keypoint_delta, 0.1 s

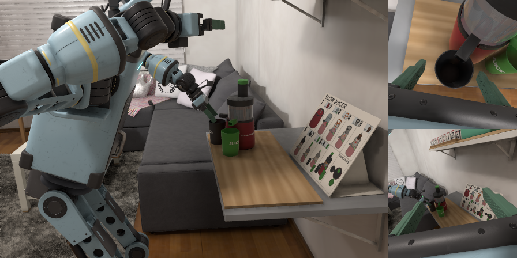R 10 40 950, 51 7 86, 86 -8 -51, 110. L 76 478 1715, 60 80 -5, -9 0 -100, 97. Base. Camera 1356, -1 30 95, 100 4 0

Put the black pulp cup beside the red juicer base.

R500500500 L474468515500500499500500499 B500500500
